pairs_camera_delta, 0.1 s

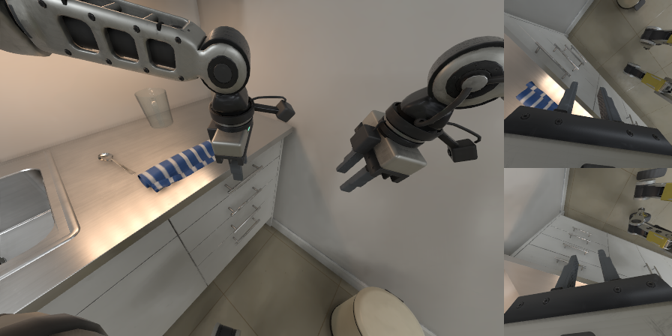R 194 18 348, -21 59 78, -15 77 -62, 38. L -26 -3 374, 3 63 78, -16 77 -61, 38. Base. Camera 1277, 0 -76 -66

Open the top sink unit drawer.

R: position x=-2 y=+0 z=+3 rotation rx=+0.5 ry=-0.4 rz=-0.3 | L: position x=-2 y=-1 z=+2 rotation rx=+0.0 ry=-0.4 rz=-0.3 grip=+3 | base forward=+0 left=+0 turn_left=+0.0
